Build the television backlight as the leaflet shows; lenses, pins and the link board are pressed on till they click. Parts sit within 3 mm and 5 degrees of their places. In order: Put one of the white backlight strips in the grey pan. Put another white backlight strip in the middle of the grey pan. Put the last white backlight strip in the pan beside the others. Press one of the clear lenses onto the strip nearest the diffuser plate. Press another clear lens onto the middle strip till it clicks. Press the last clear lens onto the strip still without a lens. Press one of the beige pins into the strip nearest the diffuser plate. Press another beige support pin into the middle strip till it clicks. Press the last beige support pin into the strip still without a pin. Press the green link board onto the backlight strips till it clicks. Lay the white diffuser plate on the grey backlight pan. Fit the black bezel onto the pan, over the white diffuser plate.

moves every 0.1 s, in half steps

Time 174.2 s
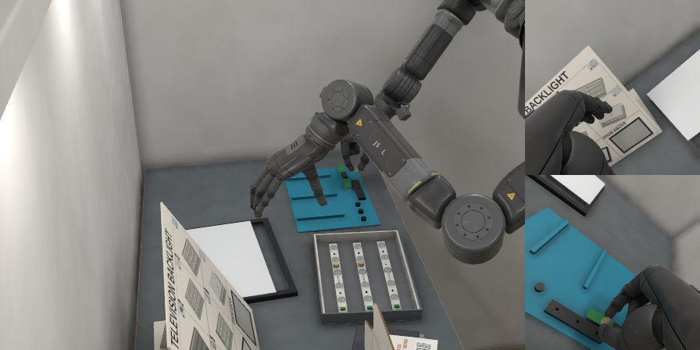C527 R543739723496600500401496490001t515536624i516558625m506544565r490541558l478541553e620643761 L502692596500600500600500509096t515512623i521394624m504394625r487393622l472396602e574679545

R511478378500504500500
R512490367500504500500
R510494362500504500500t501508498i501492498m500500499r500501499e437570477
R512498363500504500500t501506498i501494498e430582467
R510498364t501507498i501493498e421588452
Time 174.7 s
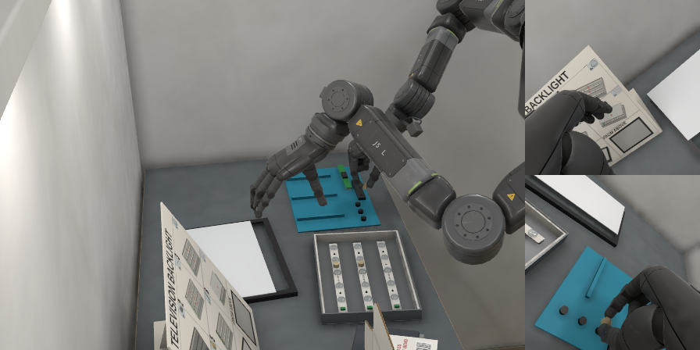C527 R546737692496600500400496493001t516536624i516558625m506544564r490542557l478541552e608657757 L502693596500600500600500509096t515512623i521394624m504394625r487393622l472396602e573679545

R512500363500504500500i501494498
R512498363500504500500
R512498363
R512500363502504500500e422592394
R512504365502504500500e428584382
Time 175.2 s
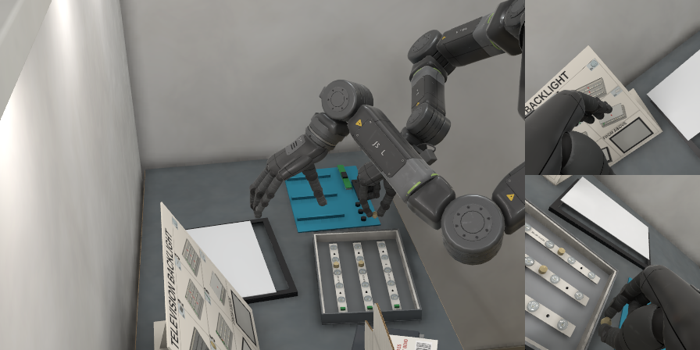C527 R548737659496600500400496496001t516536624i516558625m506544564r490542557l478541552e589681738 L502692596500600500600500509096t515512623i521394624m504394625r487393622l472396602e573679545

R511508374e443572381
R512518387500502500500e460564391
R510530415500502500500e478548416
R506540450
R503538480
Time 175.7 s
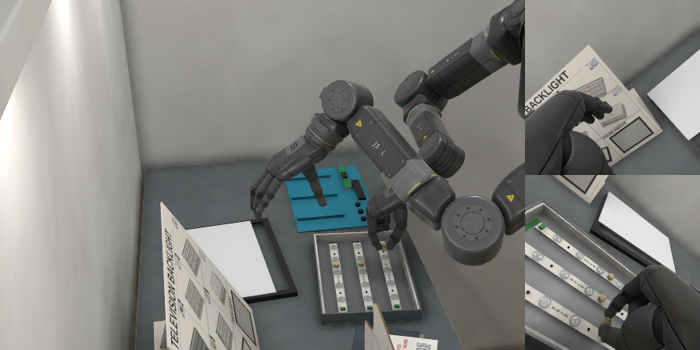C527 R550743635496600501400496498001t516536624i516558625m506544564r490542557l478541552e580694715 L502693596500600500600500509096t515512623i521394624m504394625r487393622l472396602e573679545

hold
hold
hold
R500498500
Rt502508498i501492498
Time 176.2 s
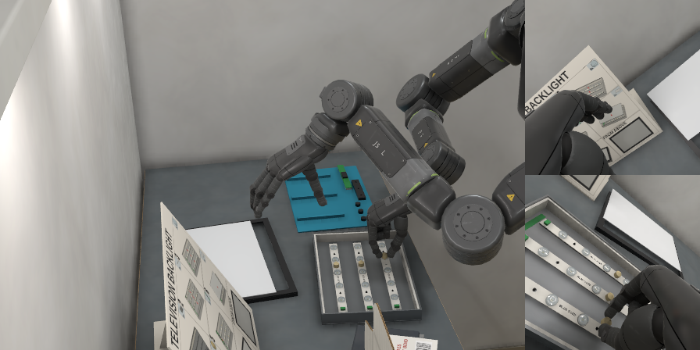C527 R550746635496600501400496498001t516536624i516558625m506544564r490542557l478541552e581695714 L502693596500600500600500509096t515512623i521394624m504394625r487393622l472396602e573679545

R504502500502500504500t502509497i501491497
R508504499501500508500t501510497m500500499l500501499
R510506499503500508500i501490497
R508506499501502508500m500501499r500501499
hold
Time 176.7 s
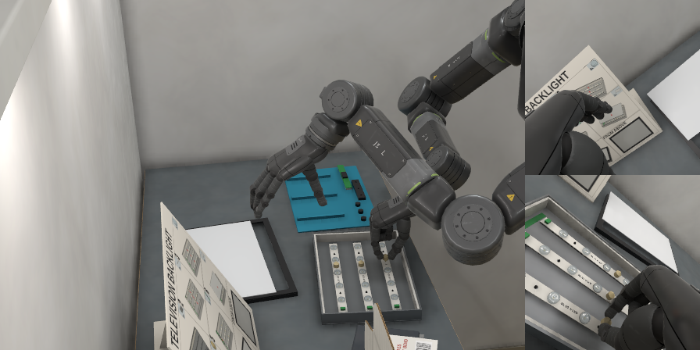C527 R551747635492600502400492498000t516536624i516558625m506545563r490543557l478542551e582697714 L502693596500600500600500509096t515512623i521394624m504394625r487393622l472396602e573679545

R504502500500500502500
hold
R502498500
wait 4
R504498500
hold
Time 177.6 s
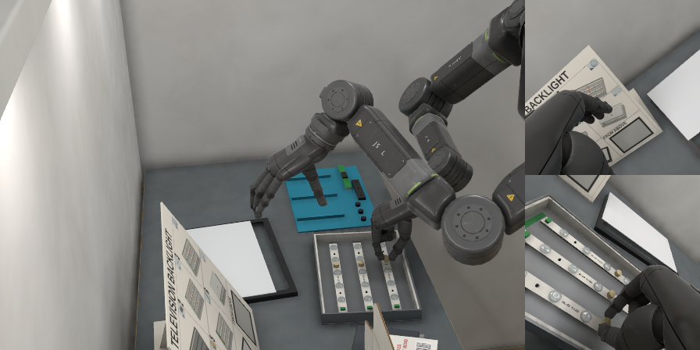C527 R551747635490600502400490499001t516536624i516558626m506545563r490543556l478542551e583697714 L502693596500600500600500509096t515512623i521394624m504394625r487393622l472396602e573679545

hold
hold
R502502498502500504500
R504504498501500510500
R504504498
R502502500
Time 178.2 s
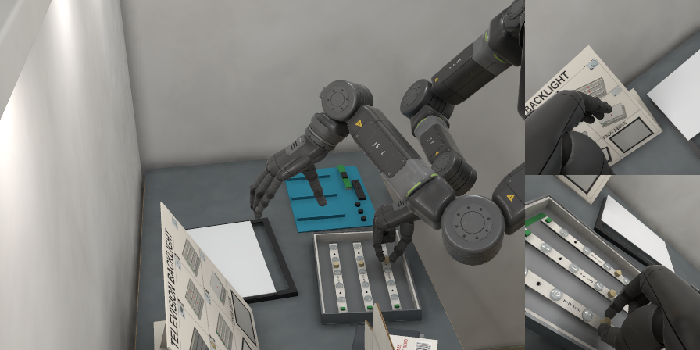C527 R552748635486599503401486499001t516536624i516558626m506545563r490543556l478542551e583698713 L502693596500600500600500509096t515512623i521394624m504394625r487393622l472396602e573679545

R500502500
R500504502
R502504502
R502504502t500511497i502489496
R504504500502500500500t500513496i502486495
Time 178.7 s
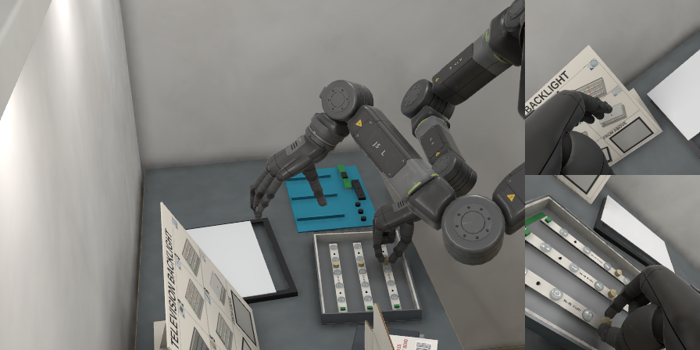C527 R551749635486599502401486499001t516536624i516558626m506545563r490543556l478542551e584698713 L502693596500600500600500509096t515512623i521394624m504394625r487393622l472396602e573679545

Rt501515495i503484494
Rt501517494i503482493
Rt502519493i504480492
Rt502521492i504478490
R502504502t503525489i503475487
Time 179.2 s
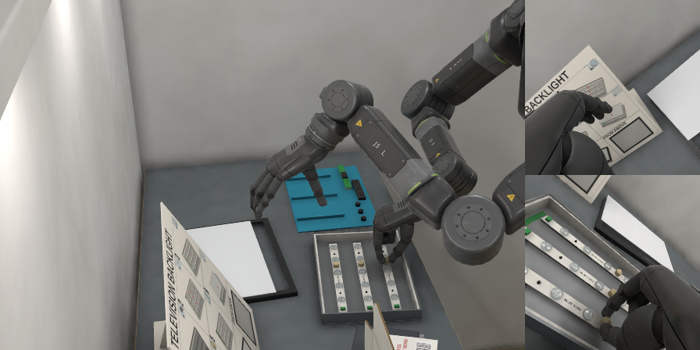C527 R552749635486599503401486498000t513538624i521556626m506545563r490543556l478542551e584698713 L502693596500600500600500509096t515512623i521394624m504394625r487393622l472396602e573679545

R502506502t506525489i500474486
R502508502t508526489i502475487
R504508502t509526489
R504510502t510526489
Rt510526488i504476488
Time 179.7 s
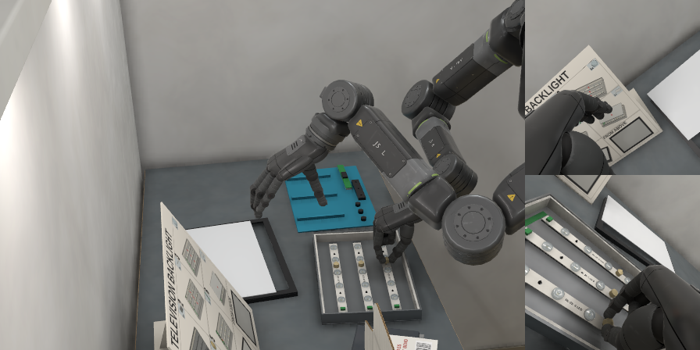C527 R552749635485599503401485498000t512537624i517556625m506545563r490543556l478542551e584698713 L502692596500600500600500509096t515512623i521394624m504394625r487393622l472396602e573679545

hold
hold
R500508504501500492500
R498508504501500484500e490490501
R500510504e490492501
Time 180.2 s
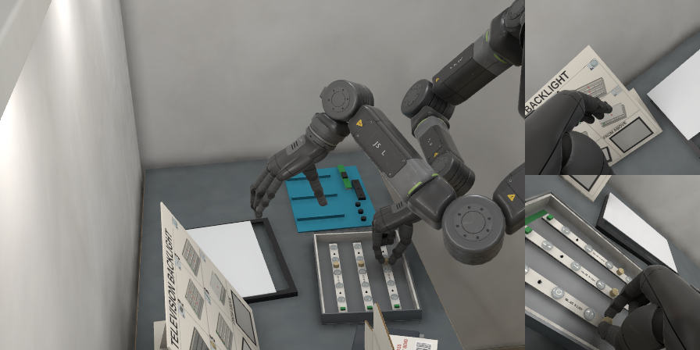C527 R551749635490599503401490498000t518537624i516557625m506545563r490543556l478542551e583698713 L502692596500600500600500509096t515512623i521394624m504394625r487393622l472396602e573679545

R502512504t502525489
hold
R504512504
hold
hold
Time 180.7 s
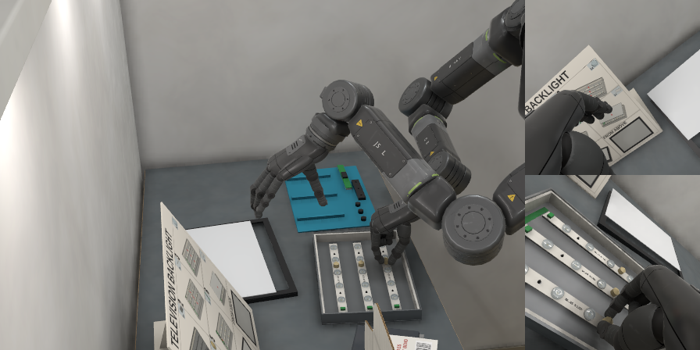C527 R551750635492600503400492498000t519538624i516557625m506545563r490543556l478542551e582697713 L502692596500600500600500509096t515512623i521394624m504394625r487393622l472396602e573679545

R504518504
R506524506
hold
Rt499525489i505475488
hold
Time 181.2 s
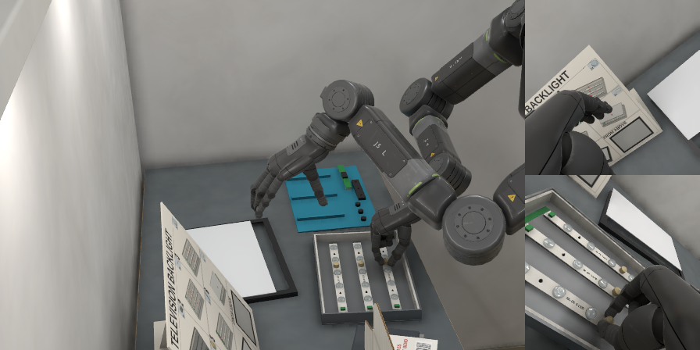C527 R551750635491600502400491498000t519538623i516557625m506545563r490543556l478542551e583697713 L502692596500600500600500509096t515512623i521394624m504394625r487393622l472396602e573679545

hold
R505522508t500527487i506473486
R505524508
Ri506472486
hold
R503524510
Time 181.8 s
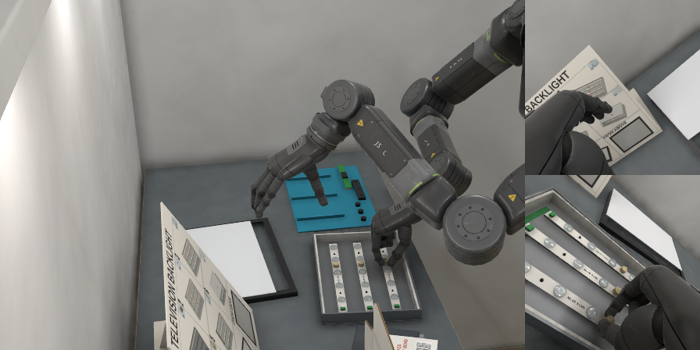C527 R551751635491600502400491498000t519539623i516558625m506545563r490543556l478542551e583698713 L503692596500600500600500509096t515512623i521394624m504394625r487393622l472396602e573679545

R503524510502502496500
hold
hold
R503520508t499522490i505474488
R503516508t499520492i505477490
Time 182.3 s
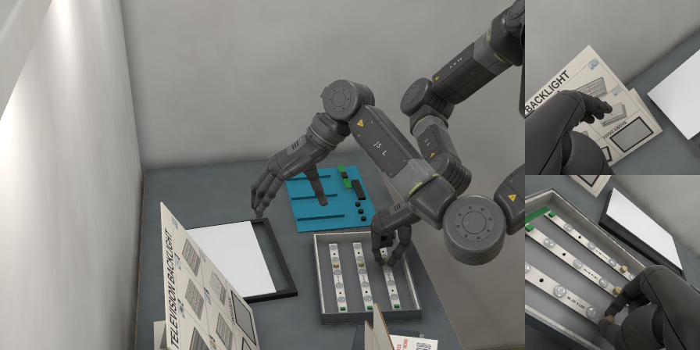C527 R551751635492600502400492499000t519540623i516558625m506545563r490543556l478542551e583698714 L503692596500600500600500509096t515512623i521394624m504394625r487393622l472396602e573679545

R503512508t499518493i504479491
R503506508t499517494i504480492
R503500508t498516494i503481492
R503494508t498516494i502482493
R504488506t499514495i502484494
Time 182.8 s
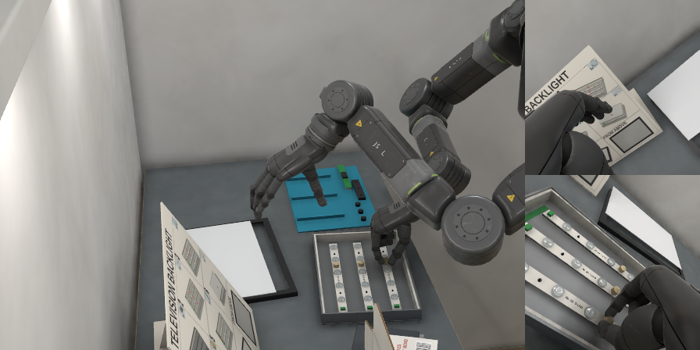C527 R552750635493600503400493499000t519538624i516558625m506545563r490543556l478542551e583697714 L502693596500600500600500509096t515512623i521394624m504394625r487393622l472396602e573679545

R504484504i503484494
hold
Rt499513495i501486495
Rt500508497i501492497
Rt500506498i501493498
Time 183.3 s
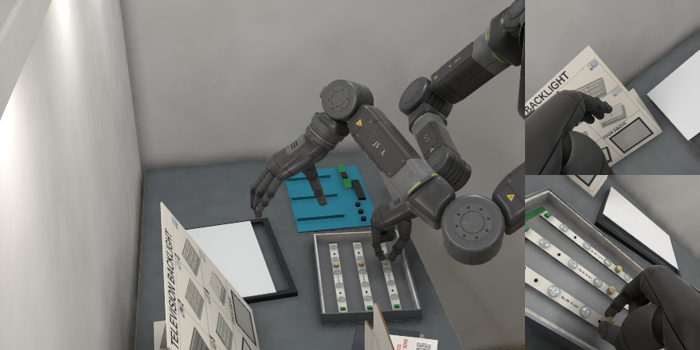C527 R552748636493600503400493499000t517538624i516558625m506545563r490543556l478542551e583697714 L502692596500600500600500509096t515512623i521394624m504394625r487393622l472396602e573679545

Ri501493498
R502482504
R501456510e487482511
R497440536500498500500e491466537
R495444572500496500500e508448577
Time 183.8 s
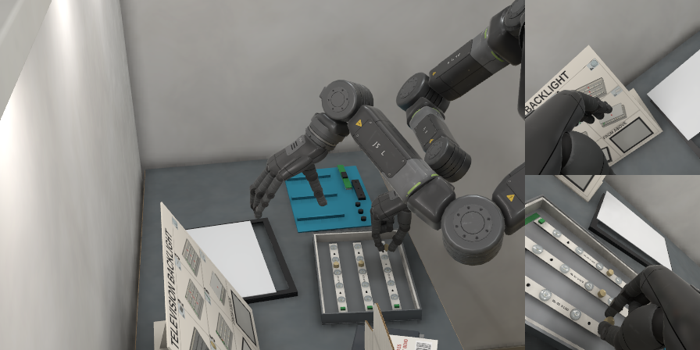C527 R552743637493600503400493499000t517538624i516559626m506545563r490543556l478542551e581694717 L502693596500600500600500509096t515512623i521394624m504394625r487393622l472396602e573679545

R492462608e532434611
R491478626498496500500e551420624
R490490632498496498500e563410621
R490494634498494498500t502507498i501493498r500500501
R490496632
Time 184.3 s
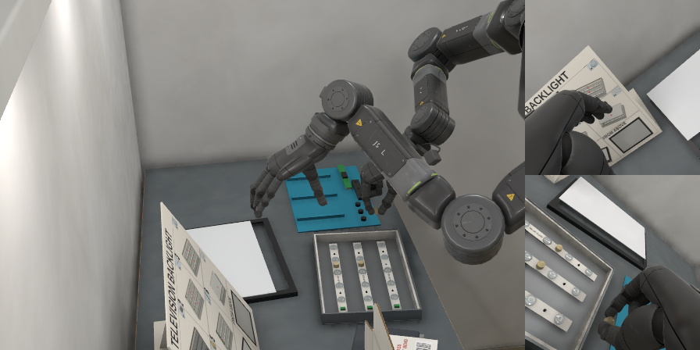C527 R549736667494600502400494495000t518538624i516559626m506545563r490543556l478542551e593675744 L502692596500600500600500509096t515512623i521394624m504394625r487393622l472396602e573679545

R490498632498496500500
R488500630498496500500i501492498
R490504630498496498500i501493498
R491510622498496498500
R492518606498496500500i501492497r500500499
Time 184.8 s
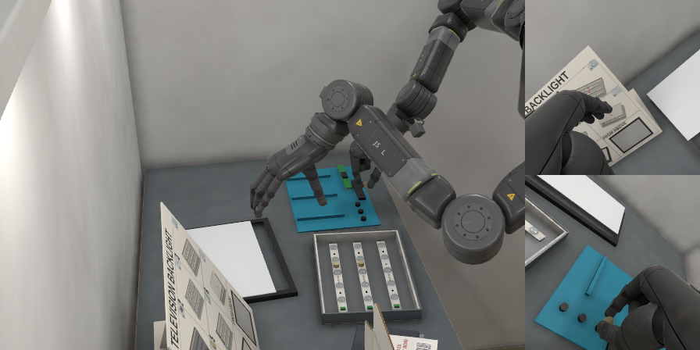C527 R547737696495600500400495492000t519538624i516559626m506545563r490543557l478542551e612653759 L502692596500600500600500509096t515512623i521394624m504394625r487393622l472396602e573679545

R494530576500496500500t500509497i501491497
R497542542t501511496i502489496
R499538514t501513496i502488496
R502522500t500508498i501493498
Rt500506498i501494498
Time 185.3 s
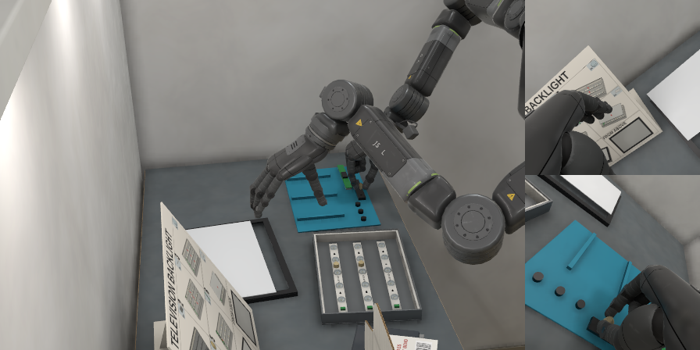C527 R545745710495600500401495490000t519538624i516558625m506545563r490543556l478542551e614651760 L502693596500600500600500509096t515512623i521394624m504394625r487393622l472396602e573679545

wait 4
R500496498
hold
hold
hold
R504506496502500502500
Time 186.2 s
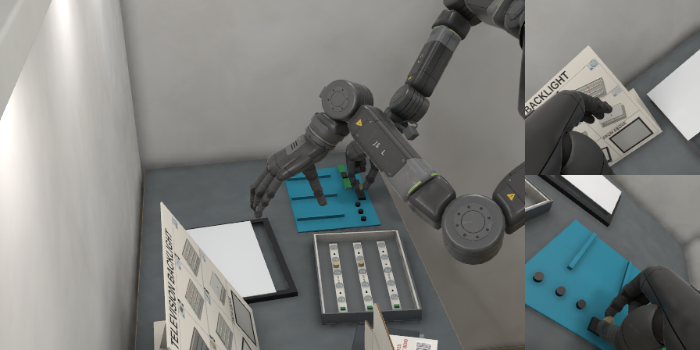C527 R545745710495600500401495490000t519538624i516559625m506545563r490543556l478542551e614651760 L502692596500600500600500509096t515512623i521394624m504394625r487393622l472396602e573679545

R506512496
R504514496502500500500
R500510500502500500500
R500506500
R500504500
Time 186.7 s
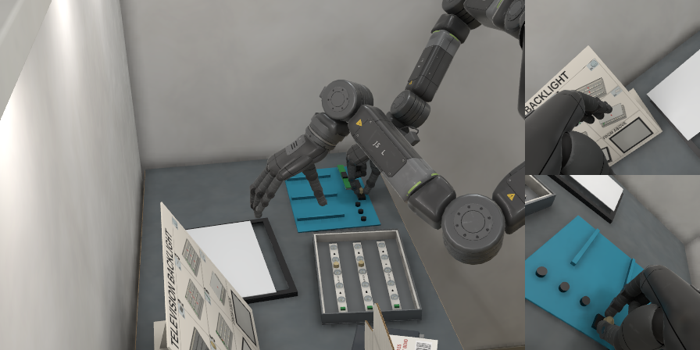C527 R545749710494600501401495490000t519538624i516559625m506545563r490543556l478542551e613653759 L502693596500600500600500509096t515512623i521394624m504394625r487393622l472396602e573679545

R500502498
R500504498
R502504498
hold
hold
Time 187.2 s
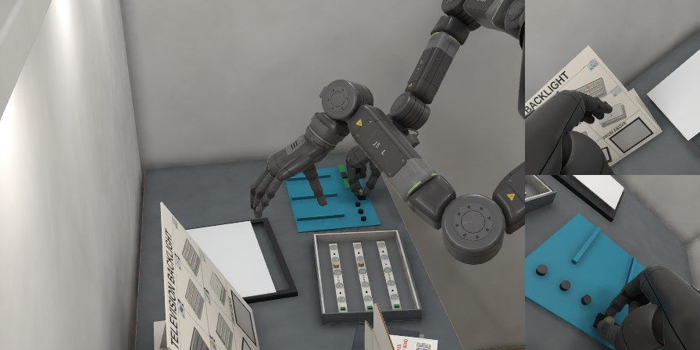C527 R545750710494600501401494490000t519538624i516559625m506545563r490543556l478542551e613654759 L502692596500600500600500509096t515512623i521394624m504394625r487393622l472396602e573679545

R502500498
hold
hold
hold
Rt500503499i500497499
Rt500499500i500499500
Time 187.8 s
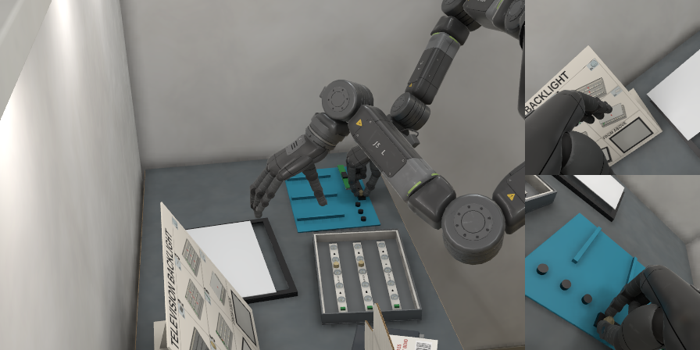C527 R545750710494600501401495490000t519538624i516559626m506545563r490543556l478542551e613654759 L502692596500600500600500509096t515512623i521394624m504394625r487393622l472396602e573679545

Ri500501500
Rt500498500i500501500
Rt500497500i500502500
Rt500496500i500503499
hold
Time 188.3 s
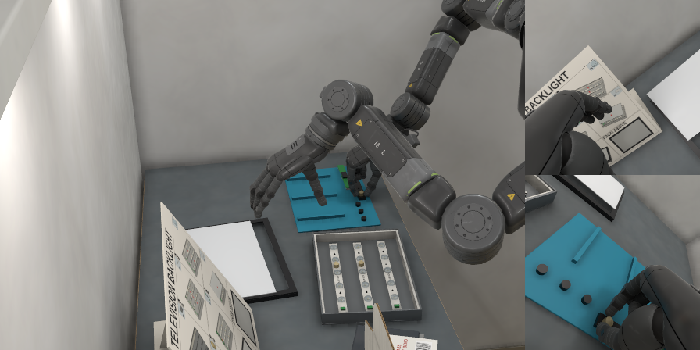C527 R545750710494600501401495490004t519535624i516562625m506545563r490543556l478542551e613654759 L502693596500600500600500509096t515512623i521394624m504394625r487393622l472396602e573679545

Ri500501500
Rt499498500m500500502r500499502l500499501
R500496498t498498500m500498507r500500504l501498505
Rt497498501m500499504r500499504l500499503
Rm500499506r500497504l501499505
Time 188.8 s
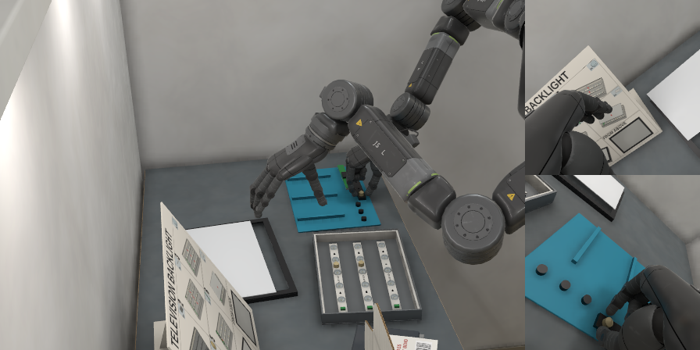C527 R545750710494600501401495490007t516531624i516563625m506544568r490542560l478540555e613654759 L502692596500600500600500509096t515512623i521394624m504394625r487393622l472396602e573679545

Ri499500500m500500505r500497504l501499504
R500496500498500500500t499499500m500500505r500499505
R500496502l500500502
R498494504498500498500m500500502l500500501
R498496502498500498500
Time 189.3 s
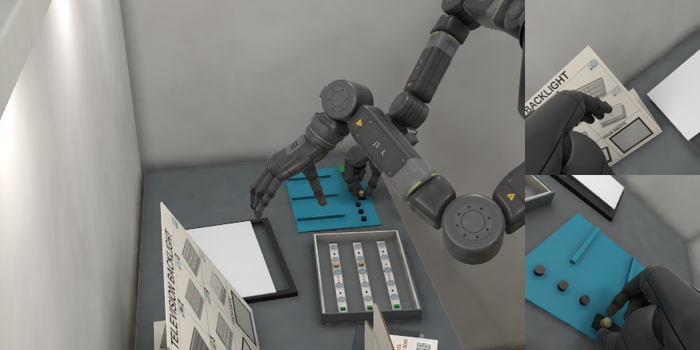C527 R545750710495600500401495490008t515530624i515563626m507543574r490540566l478539559e613654759 L502692596500600500600500509096t515512623i521394624m504394625r487393622l472396602e573679545

hold
hold
R502496498
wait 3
Rt500505500i501495500
R502498500
Rt500505500i501494500
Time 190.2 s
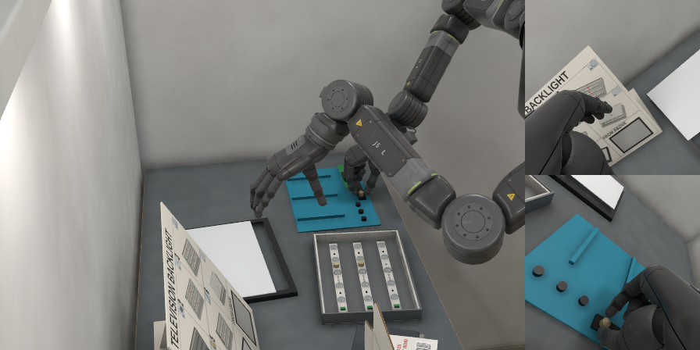C527 R545749710496600499401495490003t515533625i516560626m507543574r490540566l479539559e613654759 L502693596500600500600500509096t515512623i521394624m504394625r487393622l472396602e573679545

Rt500501500i501494500
R502498498i500497500
Rt501508497i501494497m500500499r500500499
Rt501515495i502488495m500500497r500500497l500500498
Rt502519493i503484493l501500497
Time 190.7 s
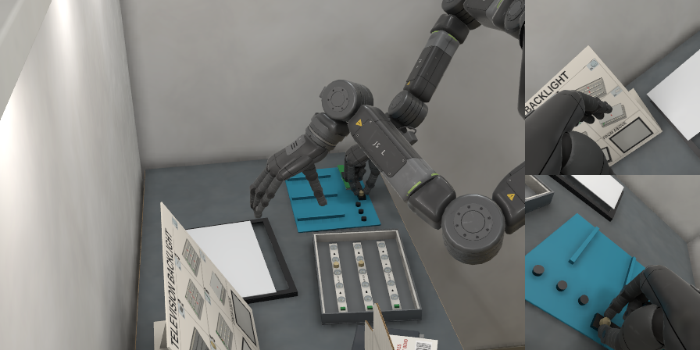C527 R545749710496600499401495490001t516534624i516557625m507544574r490540565l479539559e613653759 L502693596500600500600500509096t515512623i521394624m504394625r487393622l472396602e573679545

Rt501517494m500500497r500500497
Rm500500497r500500497l501501498
Rm500500497r500500497l501500498
Rm500500497r500500497l500500498
hold
Rt502516494m500500497r500501497l500500498
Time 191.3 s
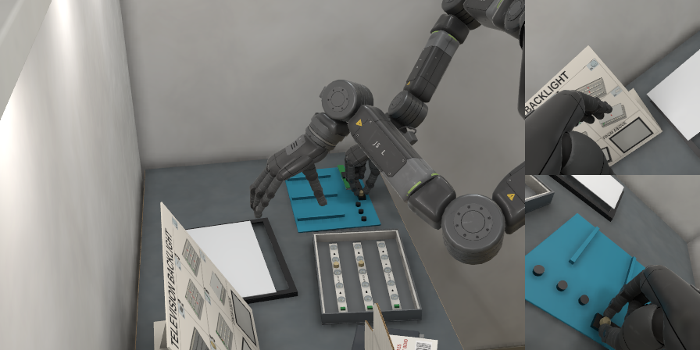C527 R545750710496600499401496490000t515536624i517557625m507544568r490540559l479540554e613653759 L502693596500600500600500509096t515512623i521394624m504394625r487393622l472396602e573679545

hold
Rm500500497l500501498
hold
Rt503516495m500501498r499501499l500501499
R502494498
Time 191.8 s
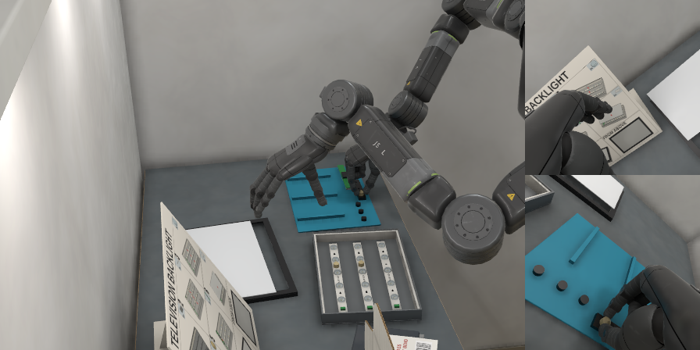C527 R545750710496600499401496490000t515536624i517557625m507544564r490541557l478541552e613654759 L502692596500600500600500509096t515512623i521394624m504394625r487393622l472396602e573679545

R502490498
R500484498r500502499l500501499
R500480498
R502476500
R502474496
